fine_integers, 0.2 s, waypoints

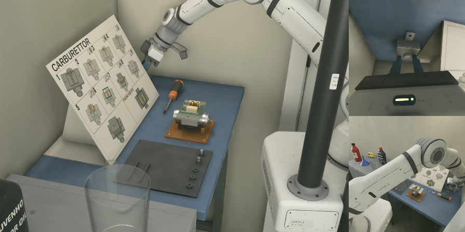R 547 586 42, -3 55 -84, -100 -6 0, 30. Base. Camera -892 428 699, 87 2 -49, 3 -100 2
54659,58592,4221,-19526,18419,5782,2956,0,0,0

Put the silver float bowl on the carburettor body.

54669,58618,4210,-19518,18420,5784,870,1,1,1
